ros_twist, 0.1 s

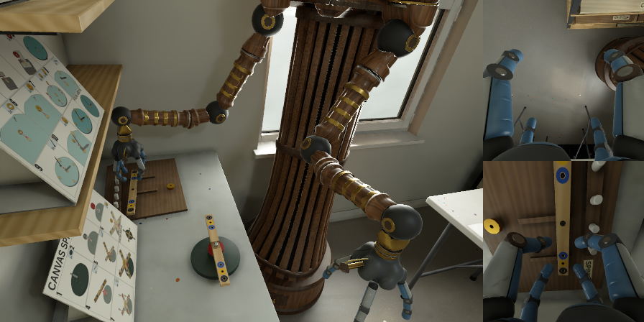R 542 -626 79, 0 1 -100, 0 -100 -1, 68, tips 0 -44 179, 44 0 178, 0 44 179, -44 0 179. L 603 406 138, 0 0 -100, 0 -100 0, 195, tips 0 110 179, 110 0 179, 0 -110 179, -110 0 179. Base. Camera 1212 302 869, -74 -40 -55, -51 85 7

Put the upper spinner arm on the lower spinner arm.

right_twist: {linear: {x: 0.004, y: -0.003, z: -0.082}, angular: {x: 0.00, y: 0.00, z: 0.00}}
right_gripper: {position: 0.068}
right_thumb: {thumb_x: 0.000, thumb_y: 0.000, thumb_z: 0.000}
right_index: {index_x: 0.000, index_y: 0.000, index_z: 0.000}
right_middle: {middle_x: 0.000, middle_y: 0.000, middle_z: 0.000}
right_ring: {ring_x: 0.000, ring_y: 0.000, ring_z: 0.000}
left_twist: {linear: {x: 0.000, y: 0.000, z: 0.000}, angular: {x: 0.00, y: 0.00, z: 0.00}}
left_gripper: {position: 0.195}
left_thumb: {thumb_x: 0.000, thumb_y: 0.000, thumb_z: 0.000}
left_index: {index_x: 0.000, index_y: 0.000, index_z: 0.000}
left_middle: {middle_x: 0.000, middle_y: 0.000, middle_z: 0.000}
left_ring: {ring_x: 0.000, ring_y: 0.000, ring_z: 0.000}
cmd_vel: {linear: {x: 0.000, y: 0.000}, angular: {z: 0.00}}
